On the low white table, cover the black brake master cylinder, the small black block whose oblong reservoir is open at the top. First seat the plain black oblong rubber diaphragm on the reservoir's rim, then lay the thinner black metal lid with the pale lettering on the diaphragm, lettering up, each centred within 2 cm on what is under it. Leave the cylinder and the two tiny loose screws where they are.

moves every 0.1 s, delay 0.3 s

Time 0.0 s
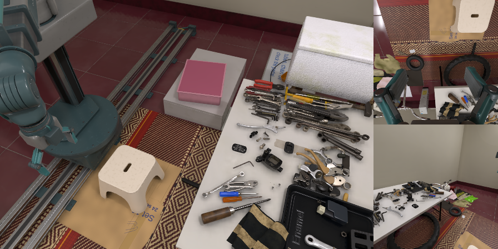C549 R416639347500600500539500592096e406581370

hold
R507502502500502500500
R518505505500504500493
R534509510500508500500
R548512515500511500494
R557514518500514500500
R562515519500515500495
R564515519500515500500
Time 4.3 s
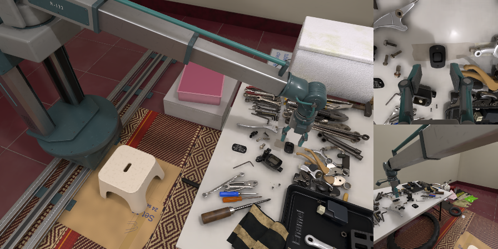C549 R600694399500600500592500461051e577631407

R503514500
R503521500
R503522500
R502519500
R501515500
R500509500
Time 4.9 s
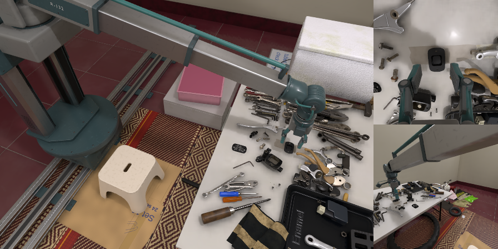C549 R601698399500600500592500460051e578635407

R500505500500500500479
R500502500
R500501500500498500500
hold
hold
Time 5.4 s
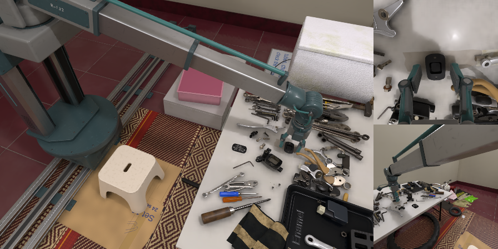C549 R601704399500600500592500460051e578640407

R500500500500500500495
hold
hold
R500500500500500500490
hold
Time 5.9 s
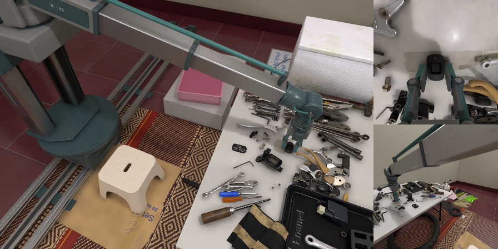C549 R601704399500600500592500462031e578640407

hold
R500500500500500500505
R500500500500500500505
hold
hold
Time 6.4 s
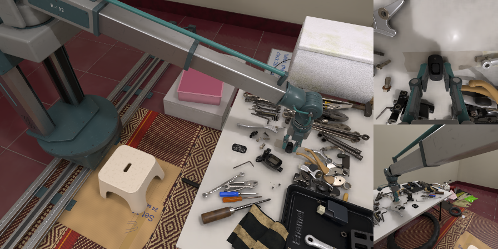C549 R601704399500600500592500461025e578640407

R500491500500496500500
R500481500500492500500
R500473500500486500500
R499473500500481500500
R497474498500478500497
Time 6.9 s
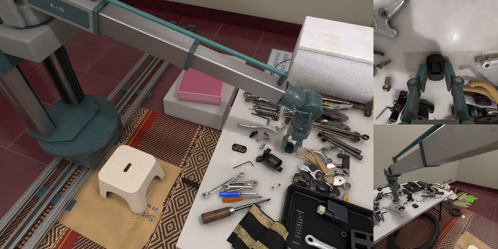C549 R601703399500600500593500462031e578640407

R495475495500477500508
R490479490500477500500
R486485486501477500500
R482490483500477500500
R481493482500477500500
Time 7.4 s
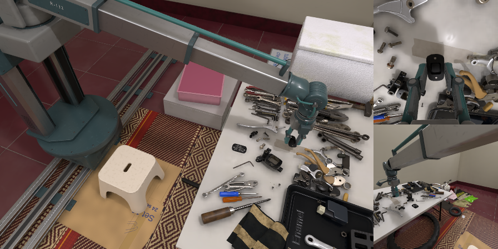C549 R600692399500600500599500489031e577629407

R480497482500476500490
R480499481500476501500
R480500481500477501500
R480500481500477500500
R480501482500477500505
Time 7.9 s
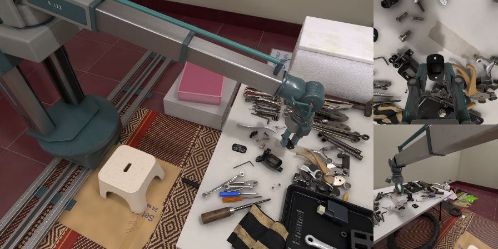C549 R593687392500600500597500524030e570625401

R480502481500477500500
R482505482500478500505
R484506485500480500500
R489506490500486500500
hold
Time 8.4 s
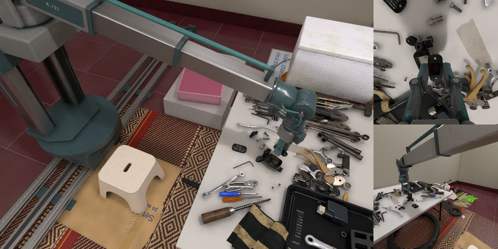C549 R584687384500600500583500556028e562625393

hold
R500500500
hold
hold
hold
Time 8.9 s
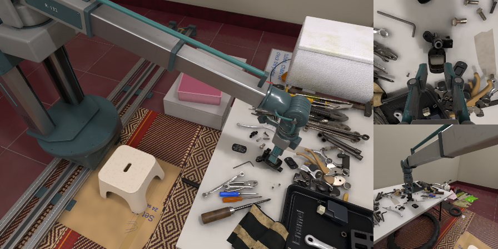C549 R580689380500600500571500571031e557627390

R508499503496506497500
R516499506492512493500
R522498509489517491500
R523499509488518490500
R524499510488519491500
R524499510487519492500
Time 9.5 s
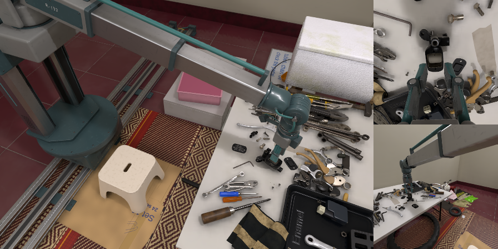C549 R582689381503600496575500567031e558627392

R525502509487518493500
R525508507488515494500
R520516501492510496500
R514522497
R507517495
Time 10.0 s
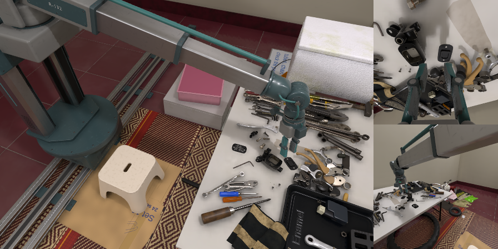C549 R592689384511596476590500543031e563628407

R502510497
hold
hold
hold
R501504498
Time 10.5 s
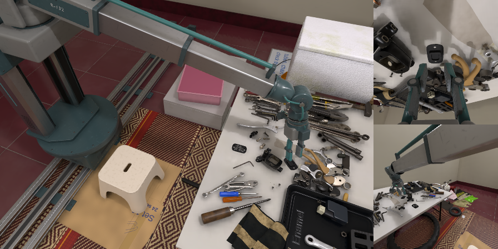C549 R598695384512594468594500535031e569636410

R501509496
R502514495
R502516494
R502515495
R501513495
R501510497
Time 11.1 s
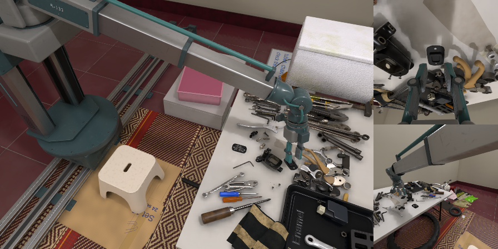C549 R598698383512594468594500535031e569638409

R501507498
hold
hold
R500501499500500500487
hold
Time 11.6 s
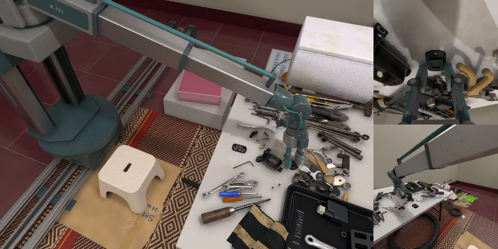C549 R599703381512594468594500535031e570643407

hold
R500500500
hold
R500501500500500500492
hold
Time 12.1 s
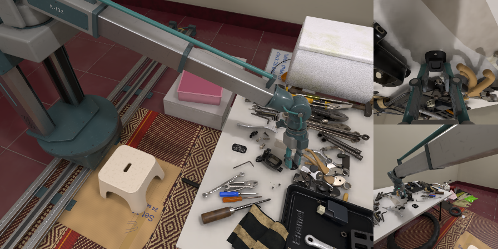C549 R599704381512594468594500535023e570643407

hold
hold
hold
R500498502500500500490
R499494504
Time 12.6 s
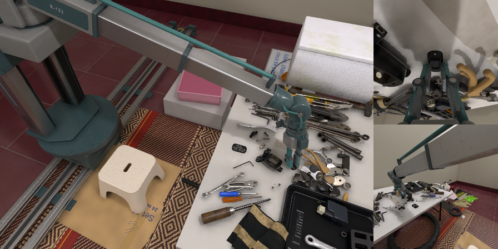C549 R599704381512594468594500535018e570643407

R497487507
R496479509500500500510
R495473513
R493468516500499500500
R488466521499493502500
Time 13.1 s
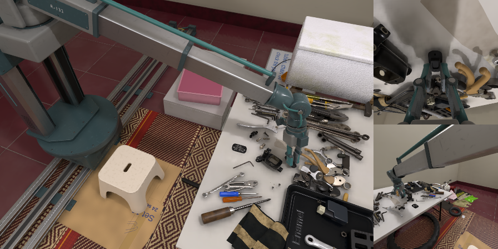C549 R599701382512594468594500535016e569641408

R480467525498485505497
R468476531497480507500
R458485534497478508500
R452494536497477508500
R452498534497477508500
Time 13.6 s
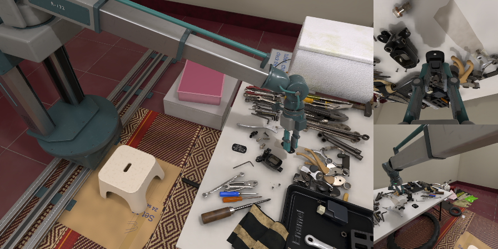C549 R593687391512594468589504545021e564629415

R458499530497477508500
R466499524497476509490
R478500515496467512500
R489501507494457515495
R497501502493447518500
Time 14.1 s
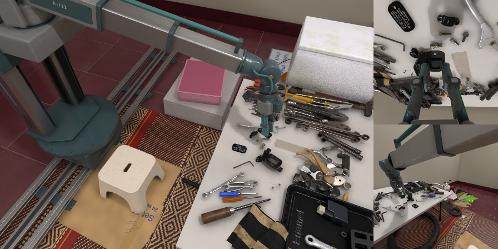C549 R574685406512594468568516572021e545625429

R500501500492441520500
R501500500492437522500
R500500500491436522496
R500500500491436522508
R500500500491436522500
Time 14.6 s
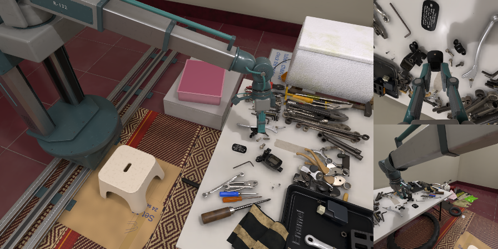C549 R570685409512594468499533595018e540625433

R500500500492436522500
R500500500492438521500
R500500500493444519500
R500500500494453515500
R500500500496470510500
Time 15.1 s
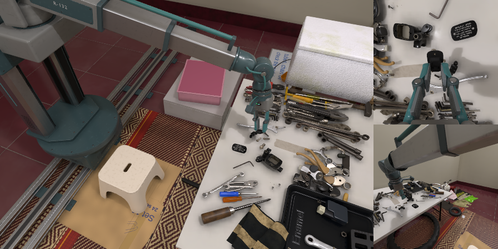C549 R570685409512594468414526545018e540625433

hold
hold
hold
hold
R498500502494497498500
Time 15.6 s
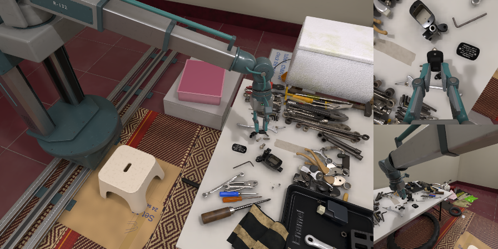C549 R570685409512594468401510494018e540625433

R495499504488495497500
R491499506483492495500
R489499506481491494500
R487499505480490493500
R487500506479489493500
R486500506479489494500
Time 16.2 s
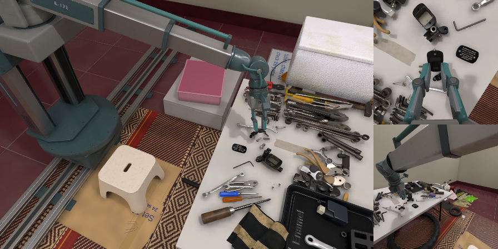C549 R569685410516590459402512487018e536627439

R485500506480489494500
R485501506480489493500
R484501506480489492500
R484502506480489492500
R484502506481489492500
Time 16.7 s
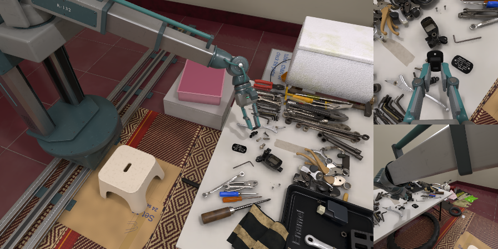C549 R563685412532571437406514468018e522636452

R485503505481490492500
R484505504481490492500
R484507504481489491500
R484509504481489491500
R485513503481489490500
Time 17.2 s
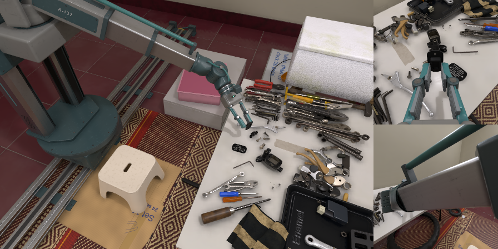C549 R556685415550546426414511449018e506648460

R487517503481490490500
R489523502481490489500
R492526502482490489500
R496526502486491491500
R499522501491494493500
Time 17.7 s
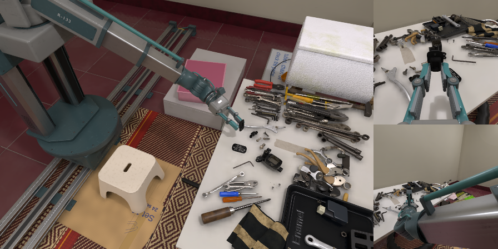C549 R549690416565517426425505434018e492666461

R500514501
R500507500498499499500
R500502500
hold
hold
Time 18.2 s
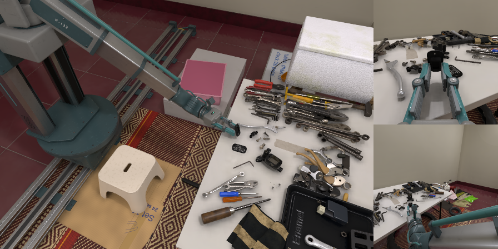C549 R548700417574495433433500426018e487687458

R500504500
R500508500
R500510500
R500507500500500500538
R500504500
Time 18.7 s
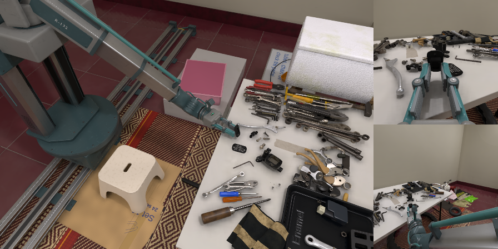C549 R547701417574495433433500426018e487688458

hold
hold
hold
hold
hold
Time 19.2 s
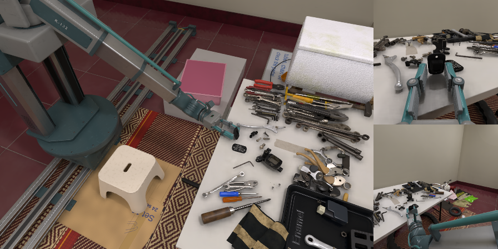C549 R548704417574495433433500426038e487690458

hold
R498500498500500500514
R497500496
R496499495
R496499495
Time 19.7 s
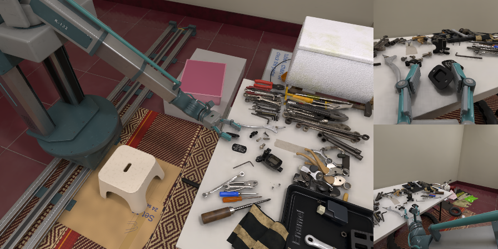C549 R548704417574495433433500426056e487690458

R497498497
R499496498
R500490500
R500484500
R499481501504501504500
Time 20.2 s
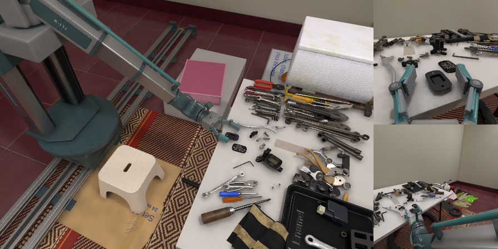C549 R546703415574495433433500426070e485690457

R499480501508503508500
R499481501511504513500
R499484501514505515482
R499487501515504516500
R499490501516504516500
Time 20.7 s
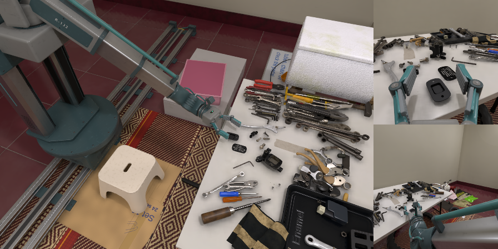C549 R546696415573503432431500427070e485681457

R499492502517504517500
R499494502517504517500
R500496503517503517500
R499498502517502516500
R500500502518501516500
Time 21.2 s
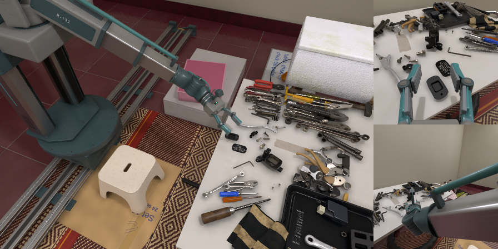C549 R545691416564535431427500432052e488660458

R499502501518501516500
R500503501518500516500
R501504501518499517500
R501504500518497517500
R501503500518496517500
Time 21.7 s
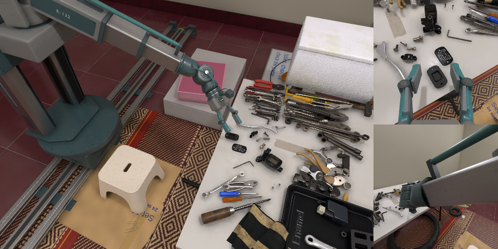C549 R545691416550566443425500434052e494644454

R501503500517496516500
R502503499517496516500
R502504499517495517500
R502504498516494517500
R502505499516494517500
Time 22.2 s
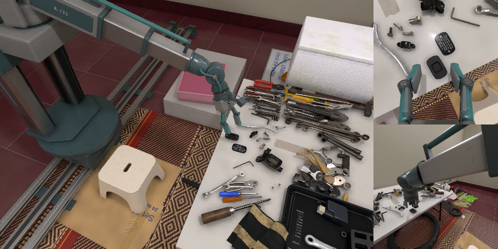C549 R545692416533588465428500431052e503634443

R502505499515494517500
R502505498514494516500
R502505498512497514500
R501503499509513509500
R501501499505532505500
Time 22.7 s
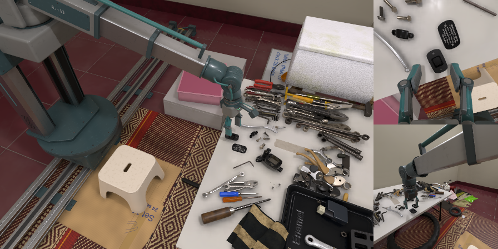C549 R546694416511599490434500425052e516630430

R500500500502551502500
R500500500500561500500
R500500500500566500500
R500500500500567500500
R500500500500567500500
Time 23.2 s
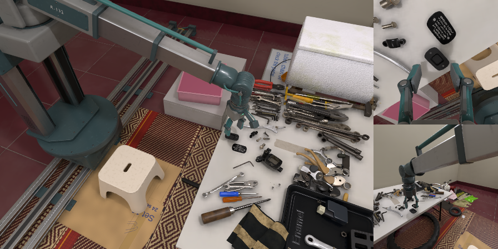C549 R547695415500600500411500455052e524631423

R500500500500567500500
R500500500500568500500
R500500500500568500500
R500500500500568500500
R500500500500567500500
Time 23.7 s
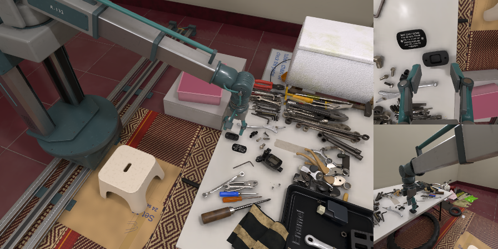C549 R547695415500600500414500552052e524631423

R500500500500562500500
R500500500500554500500
R500500500500535500500
R500500500500518500500
hold
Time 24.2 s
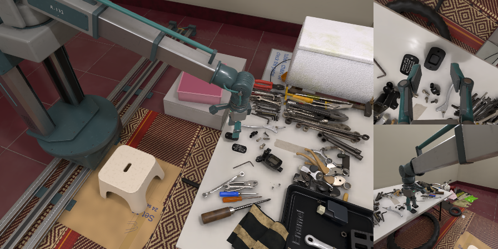C549 R547695415500600500496500600052e524631423

hold
hold
R499510499500507500494
R498519498500513500500
R498524498500513500500
R499521498500508500500
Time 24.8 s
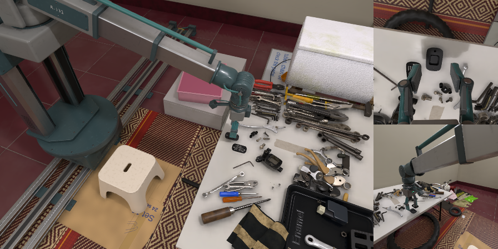C549 R547695415500600500519500598052e524631423

R499514500
R500508500
hold
hold
R500500500500500500480
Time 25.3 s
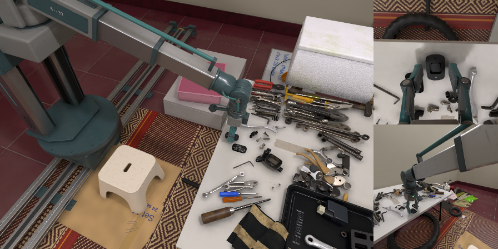C549 R546703414500600500533500595046e524638422

hold
hold
hold
hold
hold
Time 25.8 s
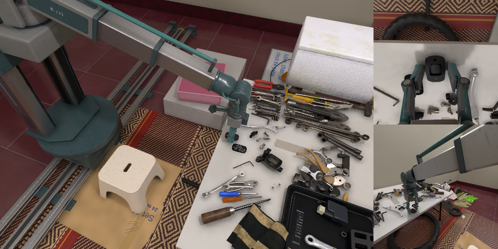C549 R546704415500600500533500594040e524639422

R500500500500500500494
hold
hold
hold
R500490500500501500509
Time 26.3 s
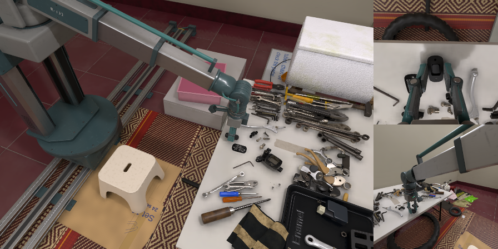C549 R546704415500600500533500594028e524639422

R501478499500503500500
R503463497500506500490
R508456492500509500509
R520463481500512500500
R532475469500513500500
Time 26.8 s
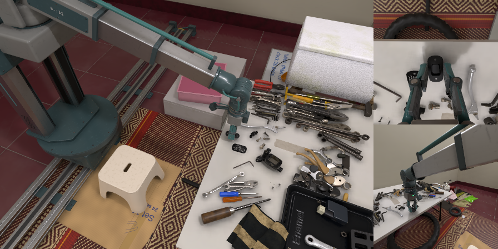C549 R546700414500600500535500594027e524636422

R541489461500513500490
R544496458500513500509
R545500457500513500500
R545500457500513500500
R543501458500513500500
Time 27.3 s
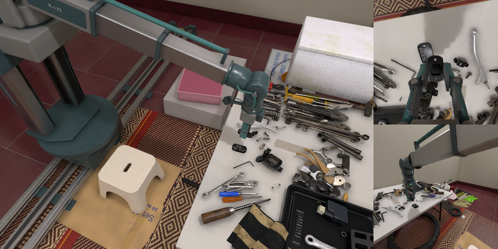C549 R557687403500600500551500586027e533624414

R539501461500512500500
R532505470500510499500
R523507478499507499500
R513506488
R506503494
